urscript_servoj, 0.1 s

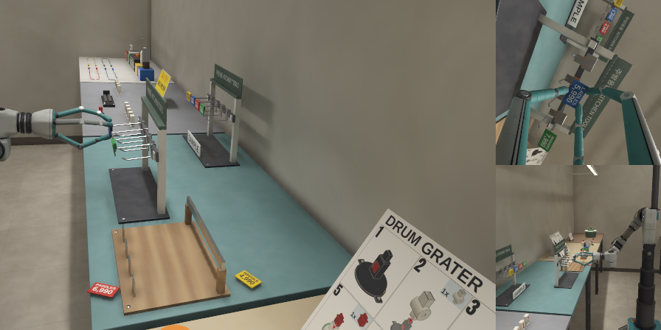R joints 40 -1 -93 83 -46 -88 100, 596 190 209, 100 0 -7, 7 -5 100, 37, tips 0 -29 199, 20 12 198, -19 12 198. Torso joints 488. Base. Camera 528 -1051 589, 37 86 -37, 93 -36 9
servoj([0.7067, -0.0102, -1.6305, 1.4419, -0.7988, -1.5305, 1.7507])
rq_move(201)
set_thumb([0.000, -0.029, 0.199])
set_index([0.020, 0.012, 0.198])
set_middle([-0.019, 0.012, 0.198])
set_torso([0.488])
set_base([0.000, 0.000, 0.0000])

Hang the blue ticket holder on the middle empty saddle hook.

servoj([0.7116, -0.0141, -1.6885, 1.3472, -0.8953, -1.5284, 1.8034])
rq_move(223)
set_thumb([0.000, -0.016, 0.196])
set_index([0.020, 0.005, 0.197])
set_middle([-0.016, 0.002, 0.196])
